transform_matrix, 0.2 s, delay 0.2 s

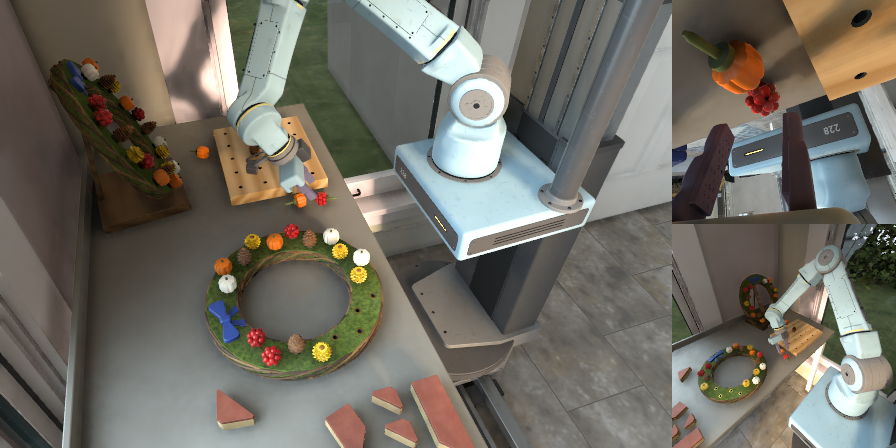R 415 -44 58, -52 6 -86, -25 -97 8, 39. Base. Camera 644 758 724, -25 -68 -69, -94 34 0
matrix: 0.821 -0.248 -0.515 0.415 -0.255 -0.965 0.057 -0.044 -0.512 0.084 -0.855 0.058; gripper: 0.039
base: 0.000 0.000 0.000

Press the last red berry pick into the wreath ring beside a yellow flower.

matrix: 0.823 -0.248 -0.510 0.403 -0.261 -0.964 0.048 -0.042 -0.504 0.094 -0.859 0.033
